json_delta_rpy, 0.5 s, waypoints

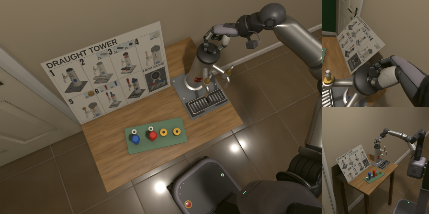R 575 -163 1061, -10 33 -94, 94 33 2, 14, tips 13 26 104, 22 53 105, 5 53 104, -8 36 47. Base. Camera 371 255 1668, 21 -24 -95, -60 -80 7

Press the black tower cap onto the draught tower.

{"arm": {"position": {"x": 0.9, "y": 0.8, "z": 5.6}, "rotation": {"roll": -0.4, "pitch": 0.8, "yaw": 0.1}, "grip": 0.01, "thumb": {"thumb_x": 2.7, "thumb_y": 23.1, "thumb_z": -10.0}, "index": {"index_x": -3.4, "index_y": -14.0, "index_z": -4.9}, "middle": {"middle_x": 0.2, "middle_y": -11.5, "middle_z": -4.9}, "ring": {"ring_x": 0.0, "ring_y": 0.0, "ring_z": 0.1}}, "base": {"forward": -0.1, "left": 0.0, "turn_left": 0.0}}
